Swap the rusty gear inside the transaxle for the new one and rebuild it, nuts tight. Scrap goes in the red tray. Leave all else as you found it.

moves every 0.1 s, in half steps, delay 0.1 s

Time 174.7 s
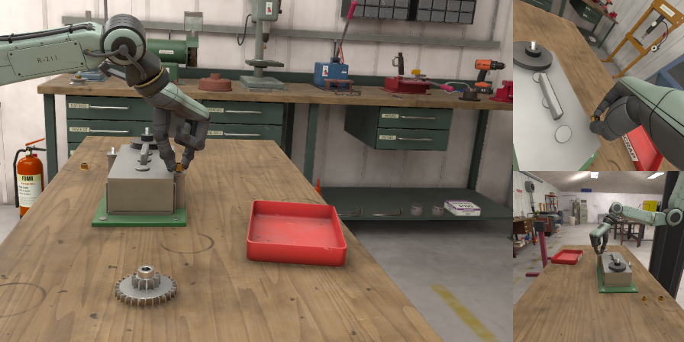C516 R467567497500600500570500571002t519541648i522571650m508554575r486551567e364517460

R500500500501424502500
R500500500501420502500
R500500500499416502500
R500500500499414502500
R500500500501414502500
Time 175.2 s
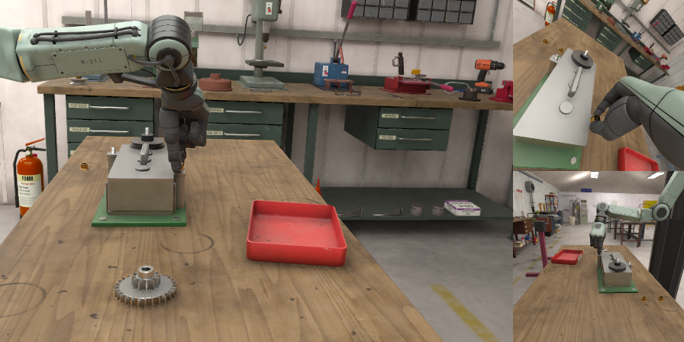C516 R467567497501600500505500600002t519541648i522571650m508554575r486551567e385510460

R500500500499414502500
R500500500499414502500
R500500500499414502500
R500500500499416502500
R500500500497416503500
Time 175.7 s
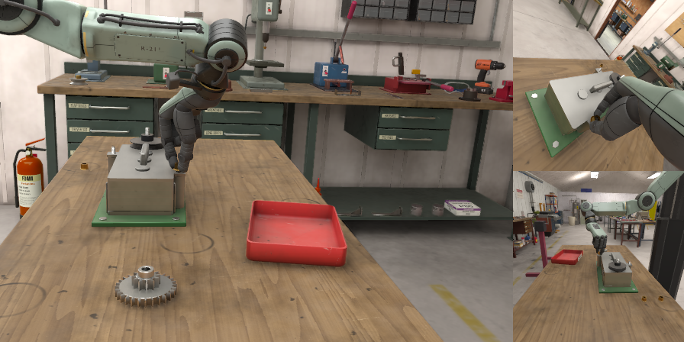C516 R467567496501600501431500573002t519542648i522571650m508554575r486551567e408495466

R500500500496414501500
R500500500498420501500
R498498501498450501500
hold
hold
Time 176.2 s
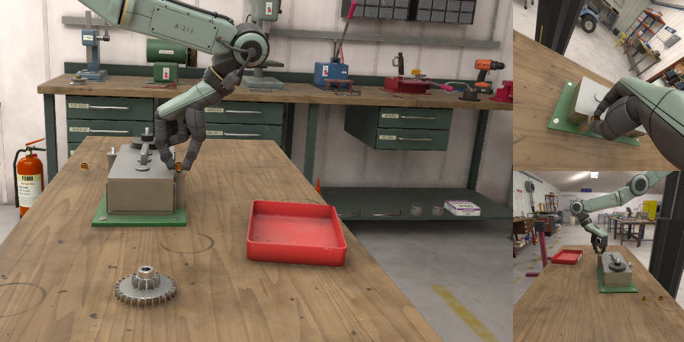C516 R467567497500600501401500512002t519542648i522572650m508554575r486551567e421479477

R500500500498500501500
hold
hold
R498498501500504500500t502508498i501491497
R500498500500508500500t500503499i500497499
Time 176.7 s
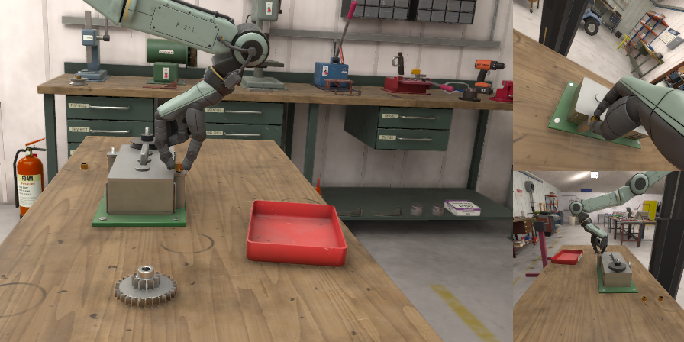C516 R467567497500600500401500511002t519542648i522572650m508554575r486551567e422478478

R500498500500514500500t500500499i500501500
R500498500500524500500t500499500
R500500500500548500500i500501500
R499500498500568500500i500501500
R499500498500578500500t500498500i499503500
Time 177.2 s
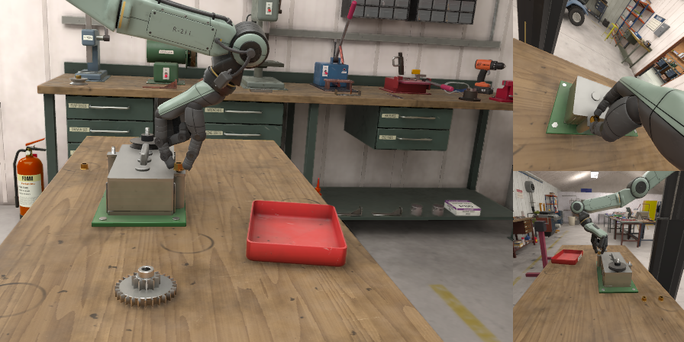C516 R468566497500600500406500533005t519540648i522573650m508554575r486551567e419483474

R498500499500580500500t500494500i499505500m500498503r500499504
R498500499502580499500t501493500i499505500m500499505r500498506
R498502501502580499500t501496500m500499510r500499506
R498502501500582500500i499500500r500499507
R500502500499582498500t500501500i500499500m500500504r500499506
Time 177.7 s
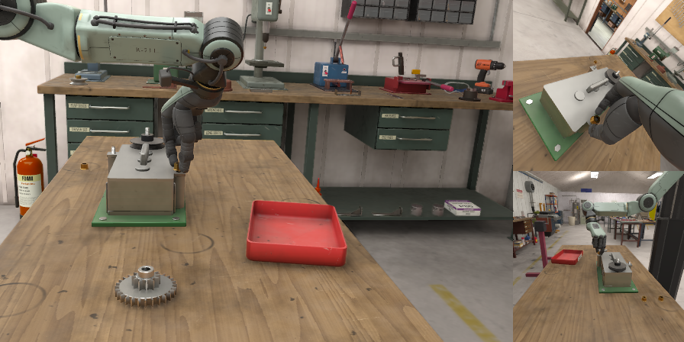C516 R467566496499600500453500588014t519533649i521580650m508553581r486550572e402500463

R500500500501582498500m499500503r500499505
R498500499501582498500
R498502499500580500500m500500503
R500502500500576500500m500500503r500500501
R500500500499572498500
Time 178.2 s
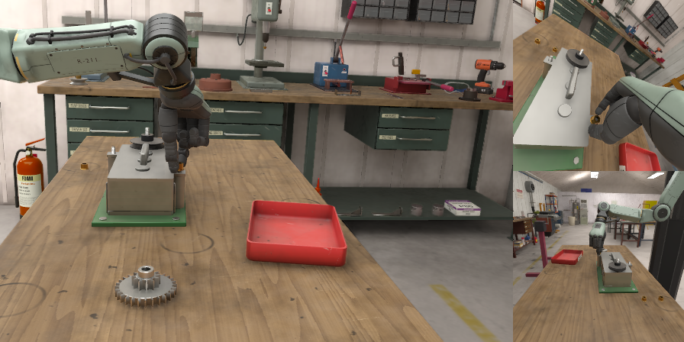C516 R467566496499600500529500596013t520534649i521579650m508552587r486549579e379513460

R500502500499570498500
R500502500499566498500
R500500500498562499500
R500500500498558499500
R501502502499554498500
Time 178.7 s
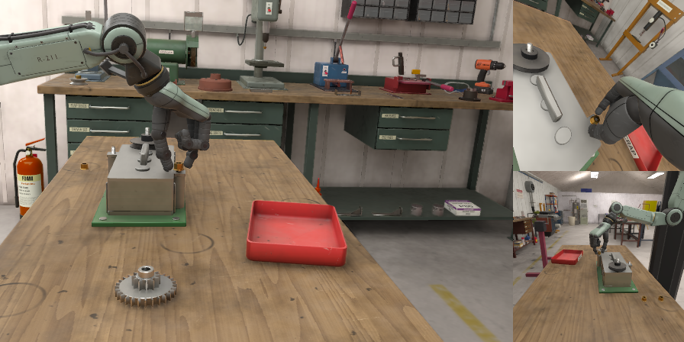C516 R467566496499600500581501559013t520534649i521579650m508552589r486549580e362518460

R501502502499552498500
R500500500498552499500
R500498500498554499500
R498500501500554500500
R500502500500554500500
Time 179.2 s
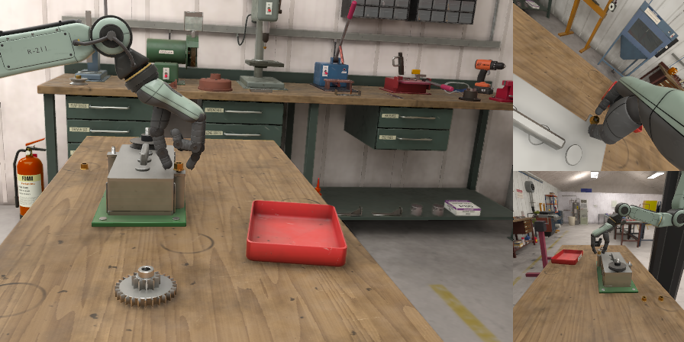C516 R467566496500600500599500512013t520534649i521579650m508552589r486549580e357519462

R500502500498552501500
R500500500498534501500
hold
hold
hold
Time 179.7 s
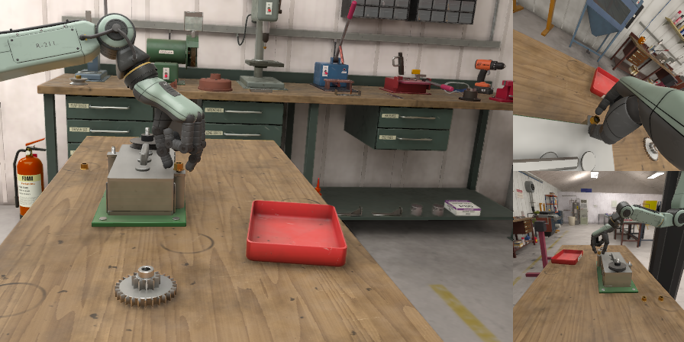C516 R467566496500600500597500476013t520534649i521579650m508552589r486549580e359518465

R500498500500498500500t500503500i500496500
R501498502500496500500t500504500i500494500
R500500500500494500500t500504500
R500500500500492500500t500504500i501494500
R500500500500488500500t500504500
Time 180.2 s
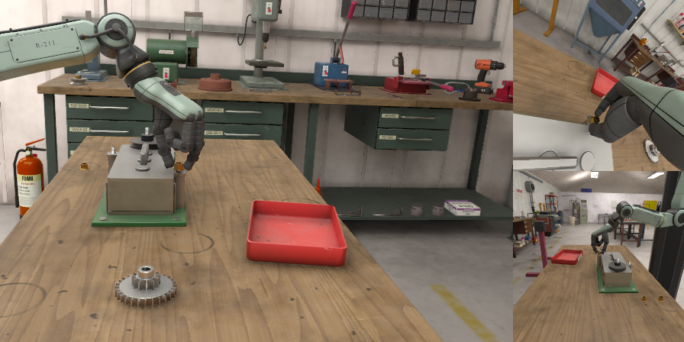C516 R467566496500600500598500479007t520537649i521574650m508552590r486549580e358518464

R500500500500484500500t500504500
R500500500502468499500t500502500i500496499
R500500500502452499500t500506498i501491497m500500498r500500498
R500500500500446500500t501511496i502487495m500500496r500500496
R500500500500446500500t501512496i502486495
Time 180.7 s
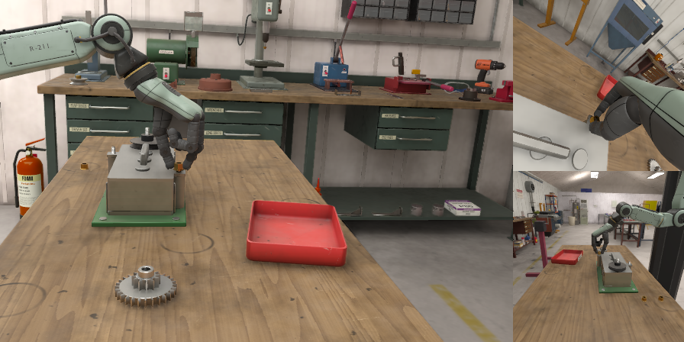C516 R467566497500600500600500505003t520540649i521571651m508552589r486549579e357519462

R498500501500446500500m500500496r500500496
R498498501500448500500t501512496i502487496m500500496r500500497
R499496498502456499500m500500496r500500497
R499494498502466499500t501512497m500500496r500501497
R500494500500480500500
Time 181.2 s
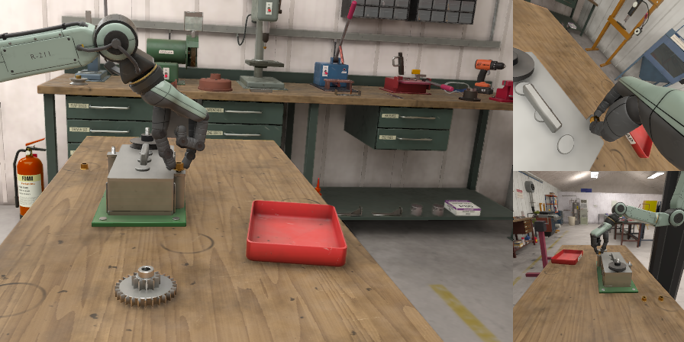C516 R467566497500600500586500551002t520540648i521570650m508553583r487549573e360518461

R500494500m500500496r500501497
hold
Rm500500497r500501497
R500496500500498500500m500501498
R499498498500490500500
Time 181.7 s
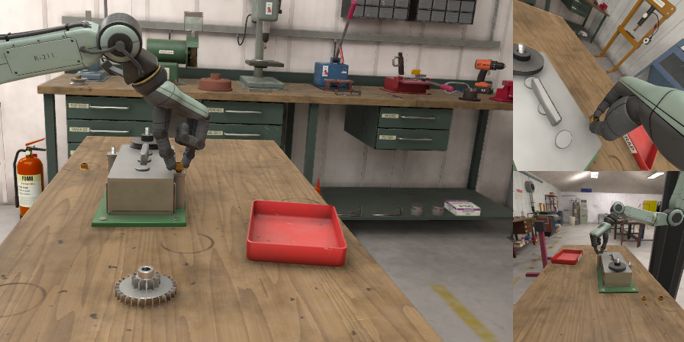C516 R468566497500600500581500558002t520540649i521570650m508553578r486550569e361518461

R499500498500476500500
R498500501501460502500
R498500501501446502500
R499500498500438500500
R499500498500438500500
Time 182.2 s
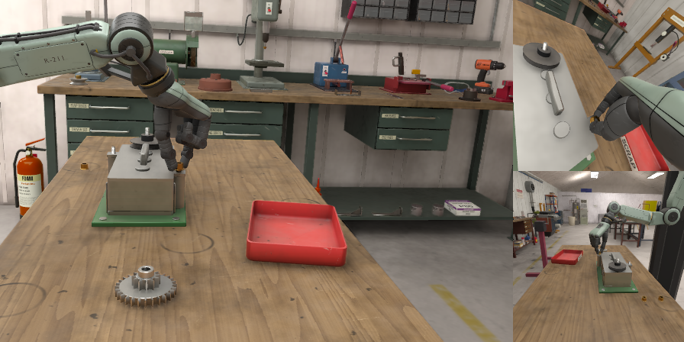C516 R467566497500600500561500579003t519540649i521570650m508554576r486551568e368517460

R499496498501448502500
R499494498501464502500
R499496498501482502500
R498498501500494500500
R498500501
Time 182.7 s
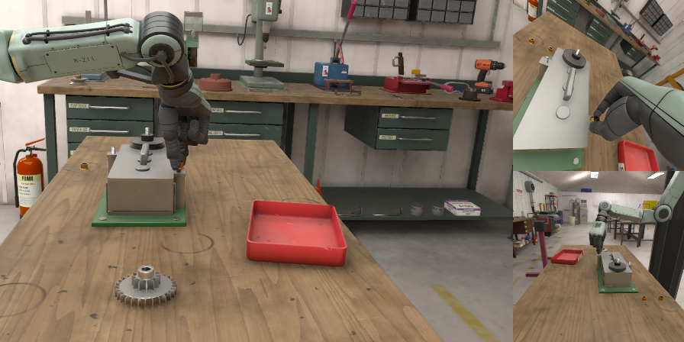C516 R468565497500600500525500597003t519541649i521570650m508554576r486551568e379513460

hold
hold
R500494500
R500488500
R500486500
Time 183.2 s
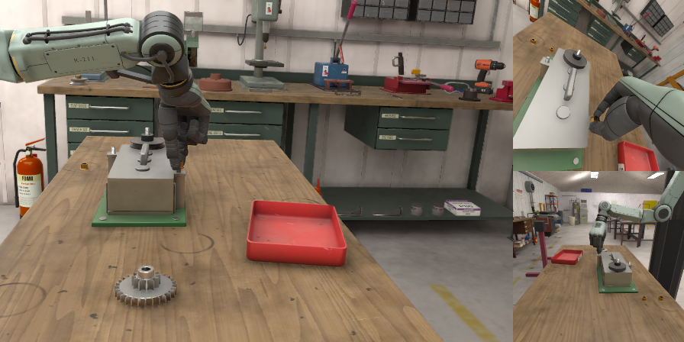C516 R467565497500600500525500597003t519541649i521570650m508554576r486551568e379513460

R500486500
R500490500
hold
hold
R501496498500506500500
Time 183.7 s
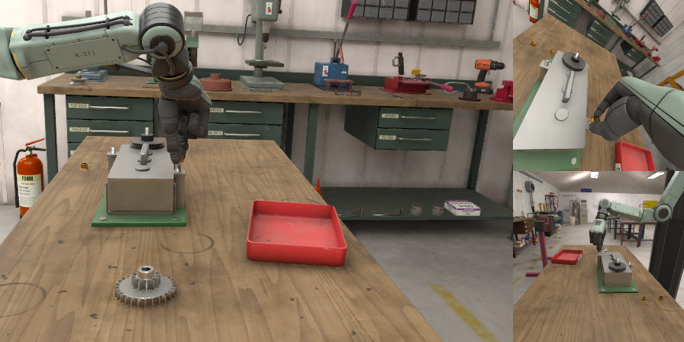C516 R467562497500600500525500597003t519541649i521570650m508554576r486551568e379513460

R507492496500512500500
R519490493500520500500
R530492488500528500500t502512496m500500499r500501499
R538494486500534500500
R539496483500534500500
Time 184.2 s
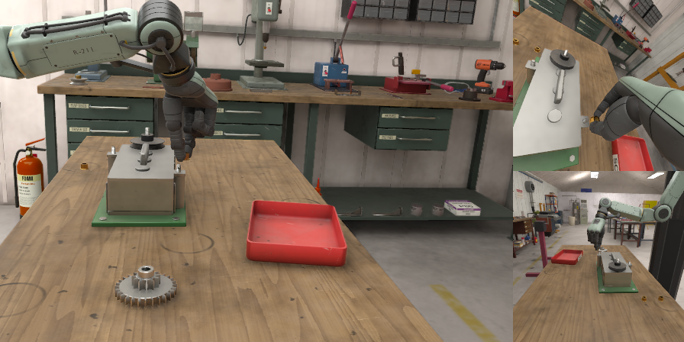C516 R471560495500600500539500592003t519541649i521570650m508554576r486551568e379513459

R539500483500534500500
R539504483500534500500
R534508487499534498500
R528514488498534499500
R523522492498534499500
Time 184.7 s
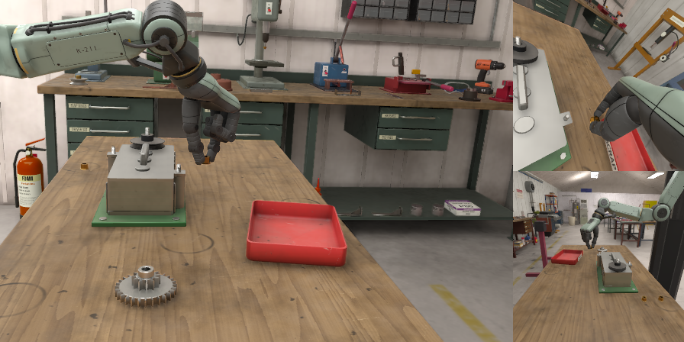C516 R482561491499600501567500575003t519540648i521570650m508554576r486552567e381512459

R519526493499534498500
R515530494499536498500
R511534495499536498500
R510536497499534498500
R508538498499534498500
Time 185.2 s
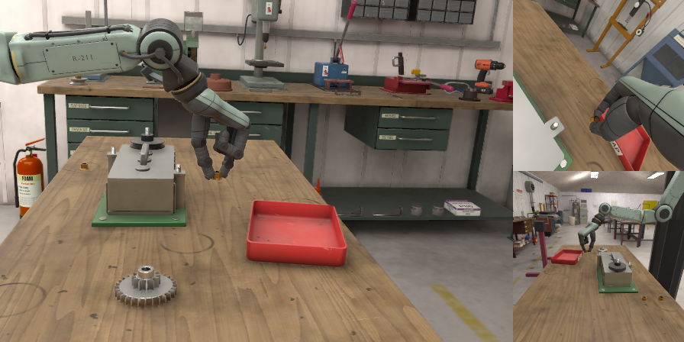C516 R487568489499600500587500549003t519540648i521570650m508554576r486552567e378513461

R505540496500534500500
R502542499500534500500
R502544499498534499500
R500544500498532499500
R500536500499524498500
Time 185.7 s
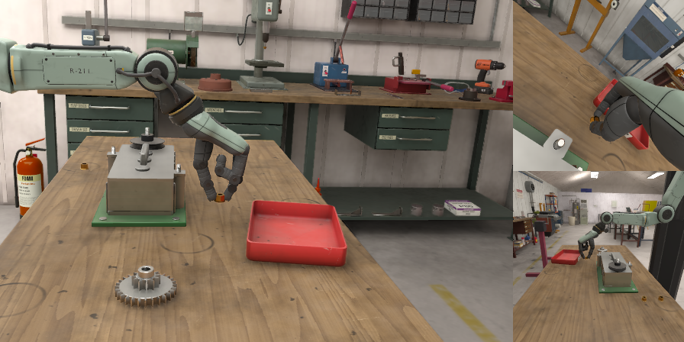C516 R489580488499600500598500518003t519540648i521570650m508554576r486552567e376514463

R500528500500514500500
R500522500500508500500
R500518500
Rt503512497
R500502500
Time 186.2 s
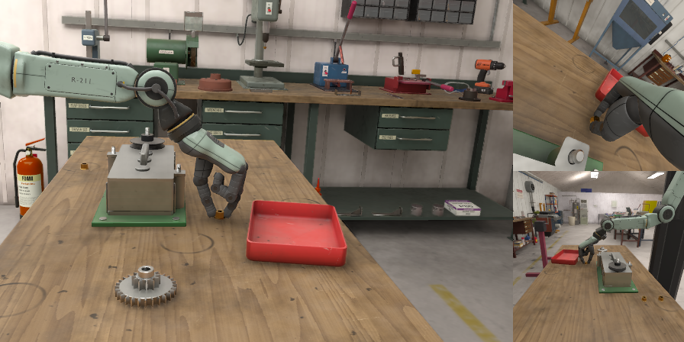C516 R489588488500600500600500504003t519540648i521570650m508554576r486552567e377514464

hold
hold
Rt501510497i501491497
Rt500503499i500497499
Rt500499500i500501500
hold
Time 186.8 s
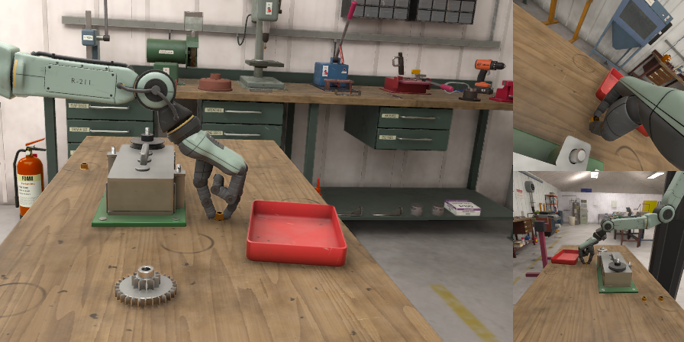C516 R489588488500600500600500505003t520540649i521570650m508554576r486552567e377514464

Ri500501500
R500500500t500499500i500501500
Rt500497500i499503500
Rt500493500i499509500m500499503r500499504
Rt500492500i498512500m500499505r500499506
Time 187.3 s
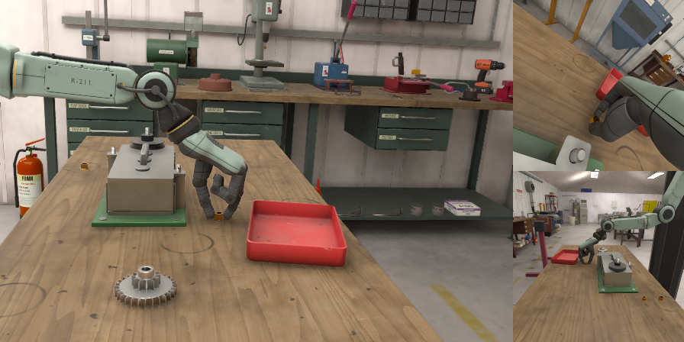C516 R489588488500600500600500505007t520537649i521572650m508554576r486552567e376514464

Rt500496500i499511499m500497507r500499506
Ri499508499m500500508r500499506
Ri500501500r500499506
Ri500497501m500501505r500498505
R500498500
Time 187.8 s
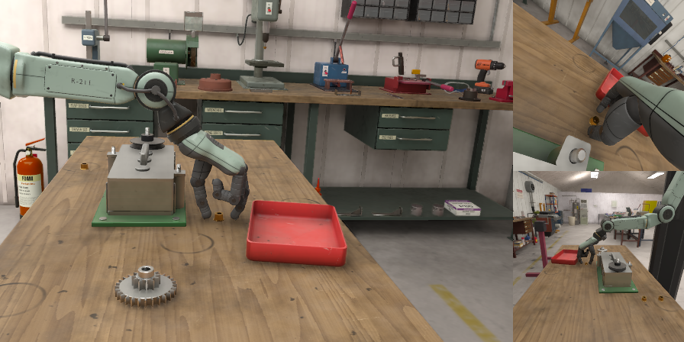C516 R489588488500600500600500505019t520531649i520586649m508552585r487550576e377514464

R500496500i500496500m500500503
R500490500r500500501
R500480500i500499500
R498462501
R496444501498498501500
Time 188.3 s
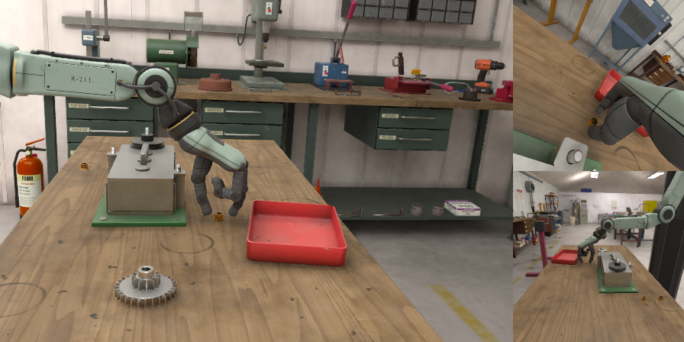C516 R489585488500600500600500505017t520531649i520581650m508552589r487548580e376514464

R495424505
R491414511501496502500
R480414524501496502500
R469424538500496500500
R455452554
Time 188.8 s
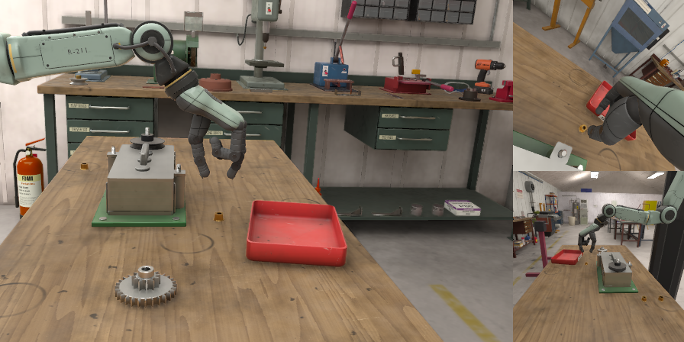C516 R487565491500600500600500507017t520531649i520582650m508552589r487548580e373515464

R445482565501496502500
R450504561
R461516548
R477520529501498502500
R489518513
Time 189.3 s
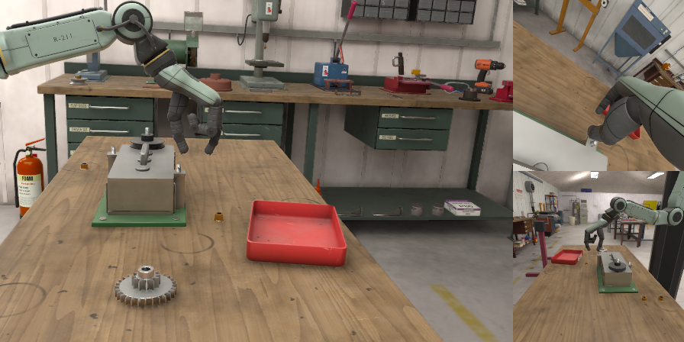C516 R474560505500600500600500509017t520531649i520582650m508552589r487548580e365517467

R495512504
hold
hold
hold
hold
hold
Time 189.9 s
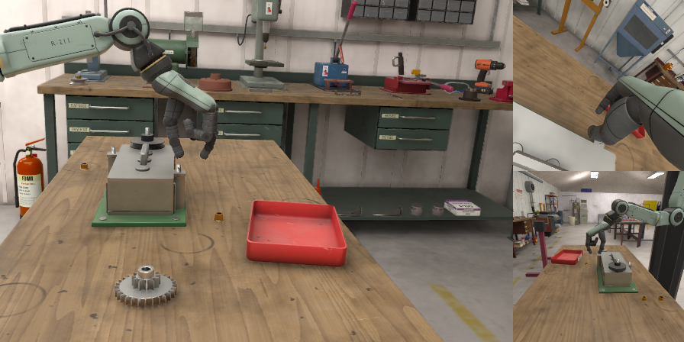C516 R473563507499600500599501510017t520531649i520582650m508552589r487548580e364517467

Rt499496501i500506501m499500505
Rt499482502i500521502m498506526
Rt499468501i506533501m497534551
Rt501466499i507531499m500560552
Rt501473496i508522496m502560531
Ri506511497m502541509
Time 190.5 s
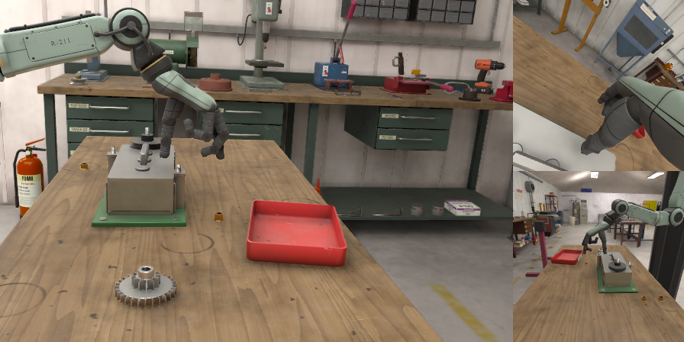C516 R473563507499600500599501510091t519497650i526617651m506596647r487548580e364517467

Rt500494498m501520500
hold
hold
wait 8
R500498500t500502501i500499501m500499501
R497492503t500509501i500493501m500495500
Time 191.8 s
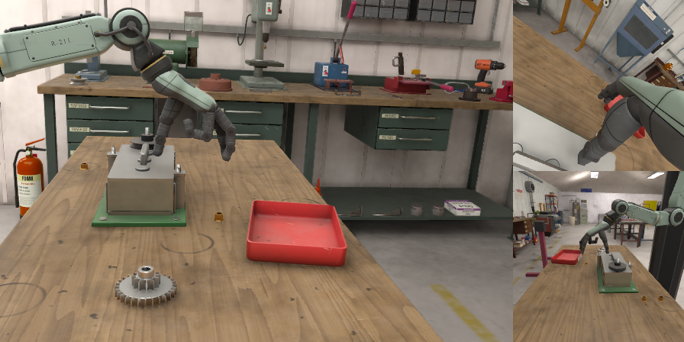C516 R473563507499600500599501510115t520487647i531625649m508626649r487548580e364517467

R492486510t500512501i500489501m500492500
R482480524500498500500t500513500i500488500m500490500
R469478538t500511500i500490500m500490500
R455476554500496500500t500511500i500490500m500489500
R445478565t500511500i500490500m500489500
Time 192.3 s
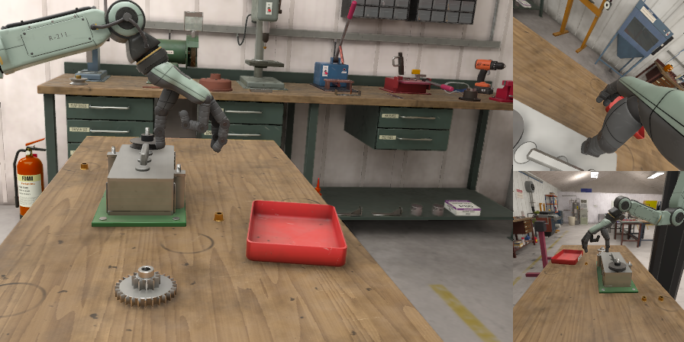C516 R469559512500600500599500511091t520503649i531611650m508615650r487548580e363517467

R440482570500496500500t500511500i500489500m500489500
R438484571t500511500i500489500m500489500
R441486572500496500500t500510500i500489500m500489500
R442488570t500509500i500490500m500489500
R450488559501498502500t500501500i500495500m500490500
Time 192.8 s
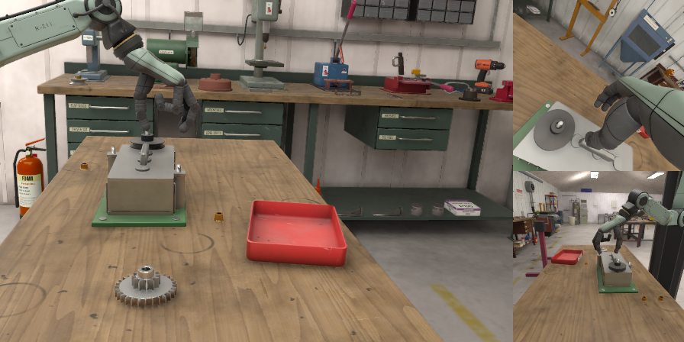C516 R452554530501600500599499514057t520519649i531593650m508597650r487548580e357518470

R459490548501498502500t500502500i500496500m500495500
R472494533501498502500t500502500m500497500
R484496519t500502500i500497500r500500499
R494498508t499500500i500500499r501500500
Rt500501500i500500499r501500500
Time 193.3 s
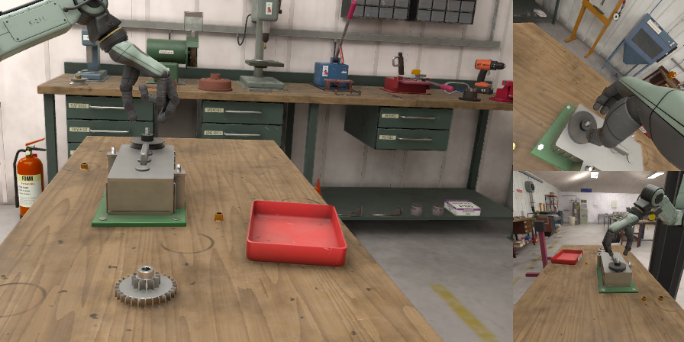C516 R442552541500600500599500515044t520524649i531586650m508587650r487548580e356518472

Ri500501500r500500501
Rr499500500
R500502500t500501500
R500508500
R500514500
R498526501
